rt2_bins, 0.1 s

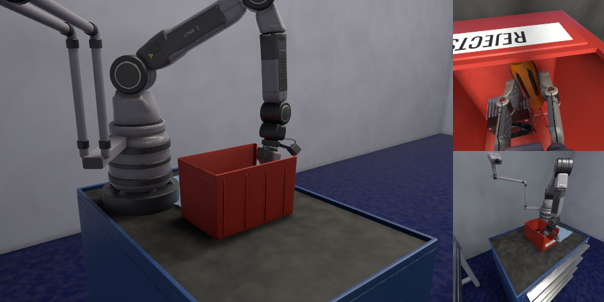R 325 -75 58, -16 -27 -95, 76 -65 6, 25. Camera 256 -968 404, -2 97 -26, 100 2 -1

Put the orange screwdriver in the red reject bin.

0 128 128 123 128 128 128 255
